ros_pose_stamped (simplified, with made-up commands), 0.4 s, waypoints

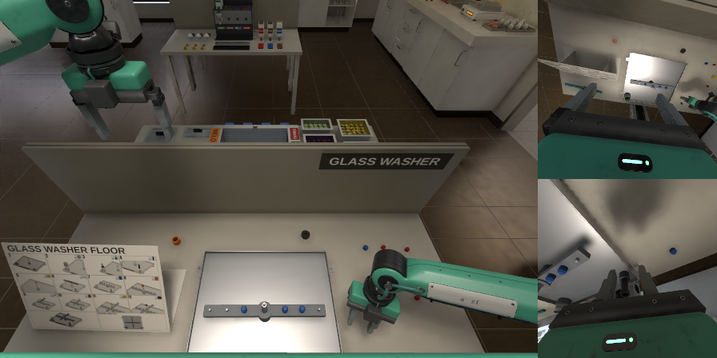R 282 -241 128, -31 13 -94, -37 -93 0, 40. L 505 248 583, 0 0 -100, 0 -100 0, 110. Base. Head 0 48. Camera 134 0 867, 67 0 -75, 0 -100 0
right_pose: {position: {x: 0.2825, y: -0.2414, z: 0.1278}, orientation: {x: -0.968, y: 0.185, z: 0.168, w: 0.033}}
right_gripper: {position: 0.0404}
left_pose: {position: {x: 0.5054, y: 0.2482, z: 0.5835}, orientation: {x: -1.000, y: 0.000, z: 0.001, w: 0.000}}
left_gripper: {position: 0.1100}
base: {forward: 0.0000, left: 0.0000, turn_left: 0.000}
head: {pan: 0.001, tilt: 0.838}

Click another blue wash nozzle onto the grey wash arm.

right_pose: {position: {x: 0.2615, y: -0.3366, z: 0.1114}, orientation: {x: -0.962, y: 0.213, z: 0.168, w: 0.040}}
left_pose: {position: {x: 0.5053, y: 0.2481, z: 0.5835}, orientation: {x: -1.000, y: 0.000, z: 0.001, w: 0.000}}
base: {forward: -0.0001, left: 0.0001, turn_left: 0.000}
